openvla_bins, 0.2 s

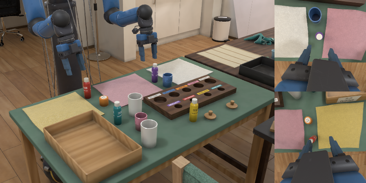R -266 -93 1370, 23 93 27, -71 35 -61, 60. L 58 -172 1599, 10 95 30, -87 23 -44, 60. Base. Camera 1458, -1 -89 -46

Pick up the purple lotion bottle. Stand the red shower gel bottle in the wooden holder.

127 123 149 115 121 111 163 133 133 127 114 133 122 163 128 128 128
